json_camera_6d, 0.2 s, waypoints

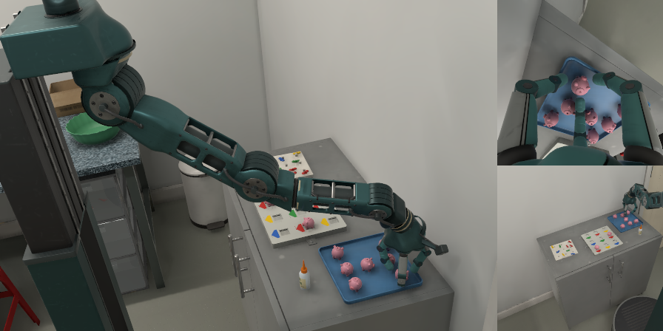R 370 255 1237, 11 84 54, -96 22 -15, 47, tips 0 -31 153, 27 16 153, -27 16 153. Base. Camera 943, -11 -84 -53
{"arm": {"position": [0.370, 0.255, 1.237], "rotation": [0.246, 0.500, -0.830, -0.963, 0.221, -0.152], "gripper": 0.047, "thumb": [0.000, -0.031, 0.153], "index": [0.027, 0.016, 0.153], "middle": [-0.027, 0.016, 0.153]}, "base": [0.000, 0.000, 0.000]}

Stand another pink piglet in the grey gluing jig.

{"arm": {"position": [0.370, 0.257, 1.238], "rotation": [0.248, 0.499, -0.830, -0.963, 0.221, -0.155], "gripper": 0.046, "thumb": [0.000, -0.032, 0.153], "index": [0.027, 0.015, 0.153], "middle": [-0.027, 0.016, 0.153]}, "base": [0.000, 0.000, 0.000]}
